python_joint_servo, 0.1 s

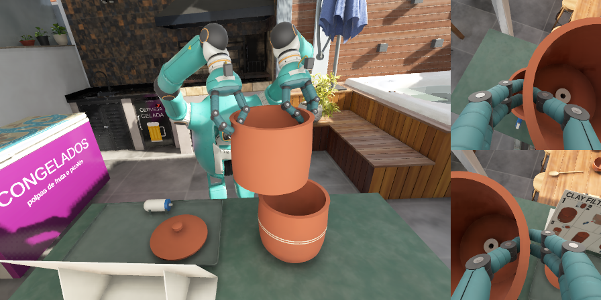R joints 133 38 -80 46 95 -89 122, 652 -92 446, 52 4 -85, 9 -100 1, 2, tips 0 -9 146, 12 9 146, -12 9 147. L joints 140 43 -95 56 104 -84 136, 634 106 439, 53 4 -85, 8 -100 0, 2, tips 0 11 145, 12 -8 146, -12 -9 146. Torso joints 465. Base. Camera 1155 -195 639, -89 14 -44, 19 98 -8
right.servo_j([2.328, 0.671, -1.390, 0.795, 1.654, -1.554, 2.131])
right.gripper.move(0.002)
right.move_thumb(0.000, -0.009, 0.146)
right.move_index(0.012, 0.009, 0.146)
right.move_middle(-0.012, 0.009, 0.147)
left.servo_j([2.442, 0.750, -1.662, 0.984, 1.807, -1.472, 2.378])
left.gripper.move(0.002)
left.move_thumb(0.000, 0.011, 0.145)
left.move_index(0.012, -0.008, 0.146)
left.move_middle(-0.012, -0.009, 0.146)
torso.move(0.465)
base.move(0.000, 0.000, 0.000)

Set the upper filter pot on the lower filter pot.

right.servo_j([2.327, 0.597, -1.395, 0.745, 1.648, -1.540, 2.153])
right.gripper.move(0.000)
right.move_thumb(0.000, 0.015, 0.132)
right.move_index(0.012, -0.008, 0.137)
right.move_middle(-0.012, -0.011, 0.137)
left.servo_j([2.431, 0.831, -1.689, 1.061, 1.814, -1.438, 2.368])
left.gripper.move(0.000)
left.move_thumb(0.000, -0.010, 0.133)
left.move_index(0.012, 0.010, 0.137)
left.move_middle(-0.012, 0.009, 0.138)
torso.move(0.466)
